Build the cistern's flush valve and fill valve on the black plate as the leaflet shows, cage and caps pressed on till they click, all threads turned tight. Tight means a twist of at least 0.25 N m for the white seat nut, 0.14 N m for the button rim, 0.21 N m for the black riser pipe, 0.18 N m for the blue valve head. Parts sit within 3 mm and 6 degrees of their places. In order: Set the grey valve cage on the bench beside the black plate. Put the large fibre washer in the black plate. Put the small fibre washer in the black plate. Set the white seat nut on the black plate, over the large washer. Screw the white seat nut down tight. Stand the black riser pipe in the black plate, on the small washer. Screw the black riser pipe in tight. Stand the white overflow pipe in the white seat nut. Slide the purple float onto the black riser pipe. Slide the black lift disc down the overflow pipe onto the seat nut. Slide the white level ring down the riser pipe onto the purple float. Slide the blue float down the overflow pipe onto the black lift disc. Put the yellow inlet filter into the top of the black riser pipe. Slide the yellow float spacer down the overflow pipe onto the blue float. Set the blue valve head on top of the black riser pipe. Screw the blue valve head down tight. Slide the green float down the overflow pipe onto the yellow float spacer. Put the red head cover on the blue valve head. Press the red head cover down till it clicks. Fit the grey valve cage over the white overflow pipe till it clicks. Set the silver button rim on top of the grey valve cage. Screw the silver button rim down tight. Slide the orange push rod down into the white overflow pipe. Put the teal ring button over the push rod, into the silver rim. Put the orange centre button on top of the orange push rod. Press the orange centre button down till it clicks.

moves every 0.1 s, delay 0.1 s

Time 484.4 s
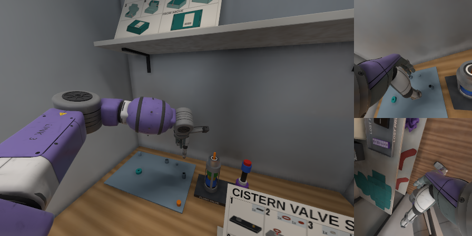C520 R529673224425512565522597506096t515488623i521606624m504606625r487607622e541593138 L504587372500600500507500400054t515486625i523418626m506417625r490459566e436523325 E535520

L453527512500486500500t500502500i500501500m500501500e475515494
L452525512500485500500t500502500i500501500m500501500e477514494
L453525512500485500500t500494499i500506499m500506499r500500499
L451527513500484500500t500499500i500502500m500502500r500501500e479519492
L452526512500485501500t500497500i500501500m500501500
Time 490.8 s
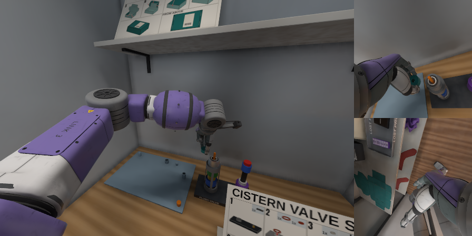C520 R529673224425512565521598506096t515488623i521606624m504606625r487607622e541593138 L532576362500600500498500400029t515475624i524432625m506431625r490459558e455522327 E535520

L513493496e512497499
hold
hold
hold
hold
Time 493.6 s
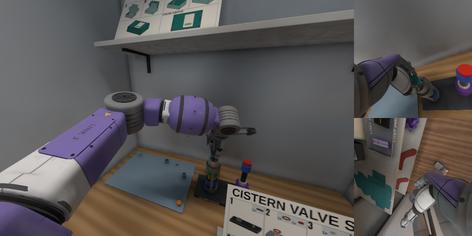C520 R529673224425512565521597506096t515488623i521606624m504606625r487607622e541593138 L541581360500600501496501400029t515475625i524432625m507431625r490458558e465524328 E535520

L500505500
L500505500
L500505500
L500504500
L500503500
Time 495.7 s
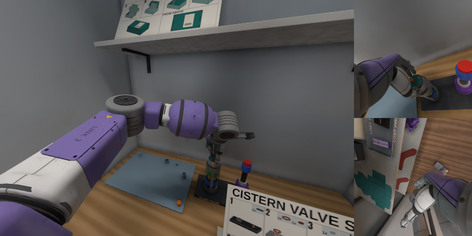C520 R529673224425512565521598506096t515488623i521606624m504606625r487607622e541593138 L541585360500600500495500400041t515481624i524425625m507425625r490460565e464525328 E535520

L478488489t500501500i500501500m500502500
L466501484t500497500i499502500m500502500r500500499
L457510481t500499500i500502500m500502500r500499500
L454513480t500497500i500501500m500501500r500500499e457505498
L454517479t500493499i500503499m500503499r500500498e458507496
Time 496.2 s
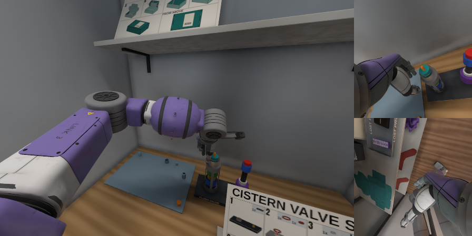C520 R529673224425512565521597506096t515488623i521606624m504606625r487607622e541592138 L528582354501600501495501400032t515476624i524429625m507429625r490460566e451524328 E535520

L456521479t499500500i500501500m500501500r500500501e460509494
L459530481t500502500r500500501
L466534484i500499501
L474543488499499501500
L482547492
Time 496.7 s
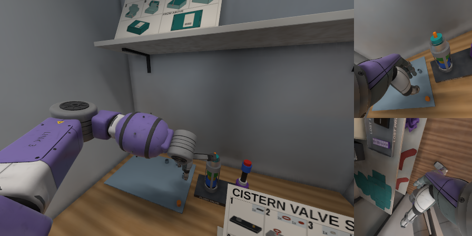C520 R529673224425512565521597506096t515488623i521606624m504606625r487607622e541593138 L506595344501600501495501400030t515476624i524431625m507430625r490460566e431530325 E535520

L490546495e501516502
L495542498
L499532500
L500524500
L500514500
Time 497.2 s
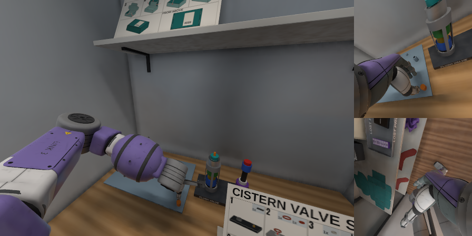C520 R529672224425513565522597506096t515488623i521606624m504606625r487607622e541592137 L501616341500600500496500400031t515476624i524430626m507430625r490460566e431539325 E535520

hold
L500500500
hold
hold
L500507500t500498500i500503500m500501500
L500515500t500493499i500505499m500503499r500500498
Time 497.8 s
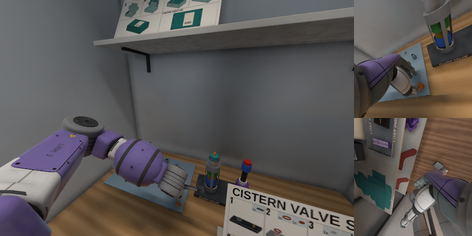C520 R529672224425512565521597506096t515488623i521606624m504606625r487607622e541592138 L501620341500600500496500400031t515476624i524430626m507430625r490460566e431540325 E535520

L500521500t500498500i500502500m500501500r500501500
L501521500i500499500r500500501
L500519500t500503501r500500501e507506501
L500514500
L500508500t500501500
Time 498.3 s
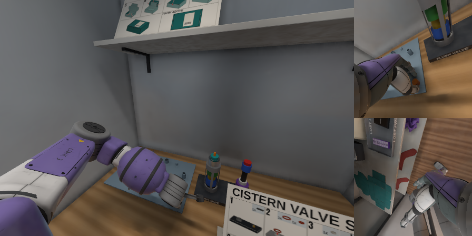C520 R529673225425512565521597506096t515488623i521606624m504606625r487607622e541593138 L501631342500600500496500400028t515475625i524432626m507432625r490460566e435546327 E535520

hold
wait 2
Lt500497500i500504500m500502500
Lt500495500i500506500m500505500
hold
Lt500496500i500506500m500505500
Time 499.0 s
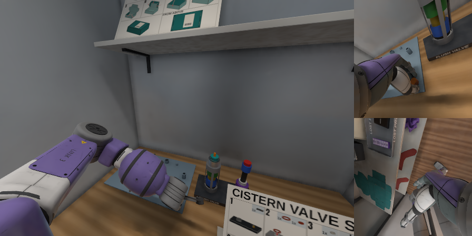C520 R529673224425512565521597506096t515488623i521606624m504606625r487607622e541593138 L501632342500600500496500400024t515473624i524435626m507434625r490460566e435546327 E535520

Lt500496500i500506500m500505500
Li500506500m500505500
Lt500501500i500502499m500505500
Lt500498499i499503499m500501499
Lt501492498i499504499m500501499r500500498
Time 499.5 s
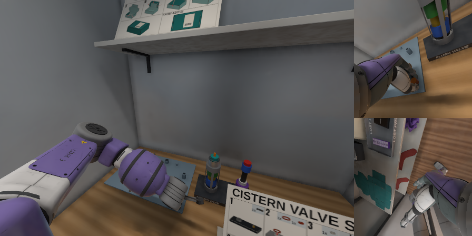C520 R529673224425512565521597506096t515488623i521606624m504606625r487607622e541593138 L501632342500600500496500400014t515470625i524441626m507440626r490460566e435546327 E535520

Lt501490498r500500497
Lm499502499
Li499504498r500500497
Li499505498m500503499r500500497
Lm500503499
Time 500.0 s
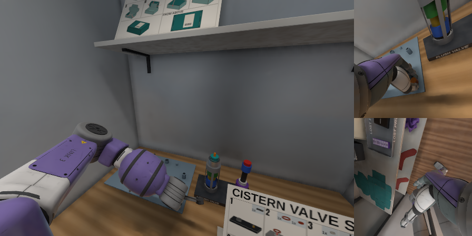C520 R529673224425512565521597506096t515488623i521606624m504606625r487607622e541593138 L501632342500600500496500400013t515468624i524441626m506440625r490460563e435546327 E535520

Lr500500497
L500498500
L500488500
L501475500r500499499
L503463502
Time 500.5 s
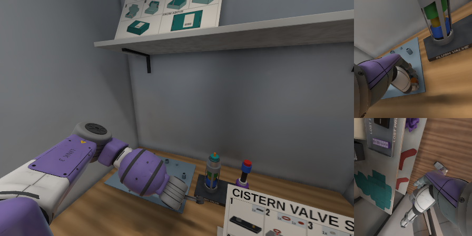C520 R529673224425512565521598506096t515488623i521606624m504606625r487607622e541593138 L501630341500600500496500400013t515468624i524441626m506440625r490460559e434546326 E535520

L506456503e495478499
L511451506r500499499e500475500
L517450508e505476501
L523452512e513478502
L527455515e520478503
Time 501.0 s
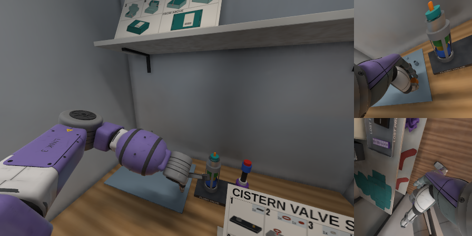C520 R529673224425512565521597506096t515488623i521606624m504606625r487607622e541592138 L505607344500600500496500400013t515468624i524441626m506440625r490458558e433535326 E535520

L532460517
L536463519
L538464520
L537468520
L536471519
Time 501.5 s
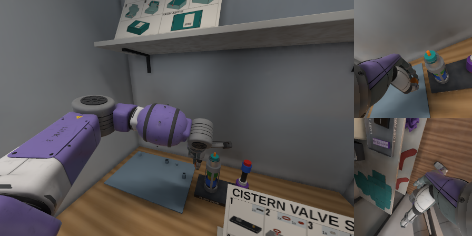C520 R529673224425512565521597506096t515488623i521606624m504606625r487607622e541593138 L522586353500600500496500400013t515468624i524441626m506440625r490458557e446525328 E535520

L531475516e529488498
L524480513e523488497
L517485510e516494498
L509491506e509498499
L504497502e503498499
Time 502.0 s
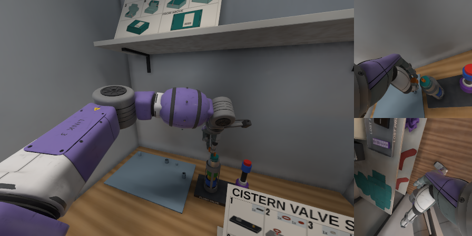C520 R529673224425512565521597506096t515488623i521606624m504606625r487607622e541593138 L537574360500600500496500400013t515468624i524441626m506440625r490458557e460520327 E535520

hold
hold
hold
hold
hold
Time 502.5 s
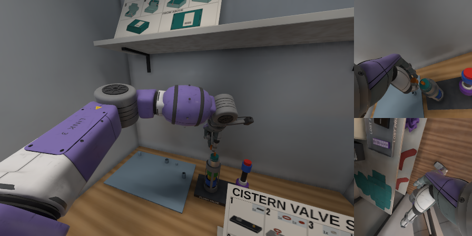C520 R529672224425512565521597506096t515488623i521606624m504606625r487607622e541592138 L538573361500600500496500400013t515468624i524441626m506440625r490458557e461519326 E535520

L503504500500500499500
L507507500
L508508500500500499500
L507506499500500499500
L504503499
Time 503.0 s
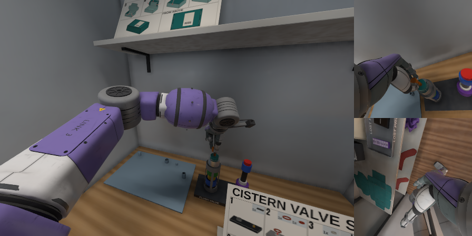C520 R529672224425512565521597506096t515488623i521606624m504606625r487607622e541592138 L540575361501600500496500400013t515468624i524441626m506440625r490458557e463520327 E535520

hold
Lt500493498
hold
hold
L500502501
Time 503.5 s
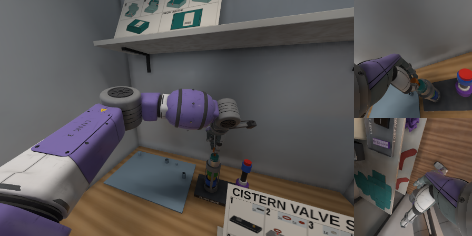C520 R529672224425512565521597506096t515488623i521606624m504606625r487607622e541592138 L541576360501600500496500400013t515468624i524441626m506440625r490458557e464521327 E535520

L500505501
L499506500
L499506500
L500507500499500499500
L500499500500500500500
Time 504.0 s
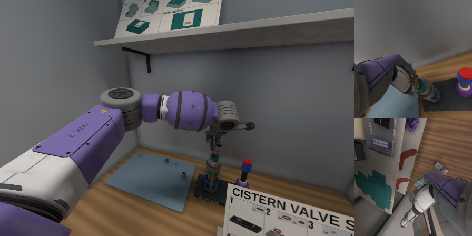C520 R529672224425512565521597506096t515488623i521606624m504606625r487607622e541592138 L541577361502600500496500400012t514468624i524441626m506440625r490458557e464522327 E535520

L500498500
hold
hold
hold
hold
L500498500497500498500
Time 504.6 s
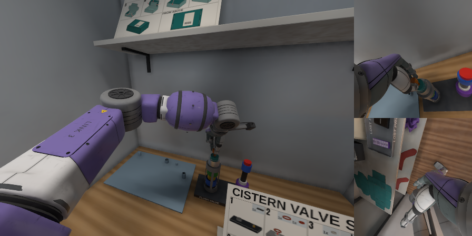C520 R529672224425512565521597506096t515488623i521606624m504606625r487607622e541592138 L541577361502600500496500400013t514468624i524441626m506440625r490458557e464522327 E535520

L500496500496500497500
hold
hold
hold
L500501500
L500503500
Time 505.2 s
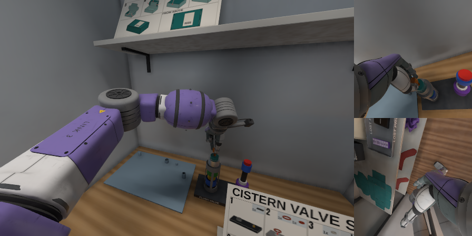C520 R529672224425512565521597506096t515488623i521606624m504606625r487607622e541592138 L541576361504600497496497400013t514468624i524441626m506440625r490458557e462522327 E535520

L500505500
L500506500
L500506500t502493499
L500506500
L500506500
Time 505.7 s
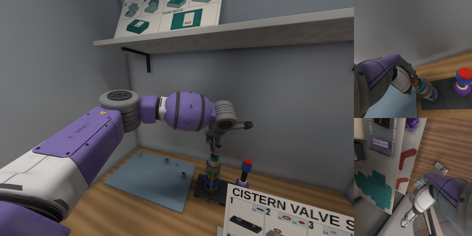C520 R529672224425512565521597506096t515488623i521606624m504606625r487607622e541592138 L541579360504600497496497400013t515469625i524442626m506440625r490458557e462523327 E535520

L500506500
L500505500
L500500500
hold
hold
